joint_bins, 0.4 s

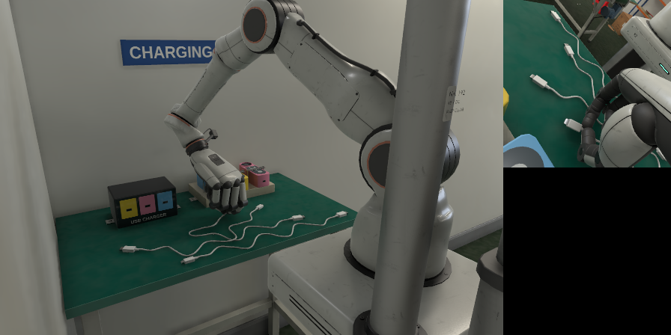R joints -14 48 81 -39 105 138, 560 83 14, -1 2 -100, -91 -42 0, 0, tips 22 58 156, 28 75 157, 9 64 91, -14 60 81, -31 59 74. Torso joints 472. Base. Camera -277 476 460, 82 -47 -31, -50 -87 -1

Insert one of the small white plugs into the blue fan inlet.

128 129 128 129 126 130 1 128 123 130 127 132 131 128 128 127 128 129 127 127 128 127 128 128 128 128
